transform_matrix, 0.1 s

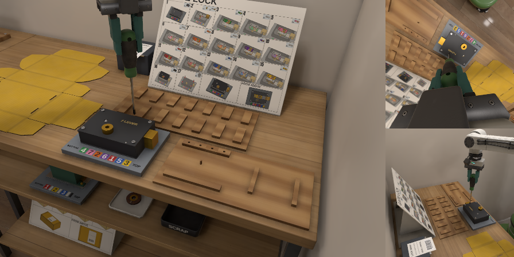R 677 73 1104, 0 0 -100, -74 67 0, 31. Base. Camera 155 -299 1368, 74 31 -60, 41 -91 4
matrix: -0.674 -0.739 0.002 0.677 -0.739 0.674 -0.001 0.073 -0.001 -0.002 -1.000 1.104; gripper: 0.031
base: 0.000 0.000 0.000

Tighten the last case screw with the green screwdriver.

matrix: -0.558 -0.830 0.002 0.696 -0.830 0.558 0.000 0.049 -0.001 -0.002 -1.000 1.102; gripper: 0.022
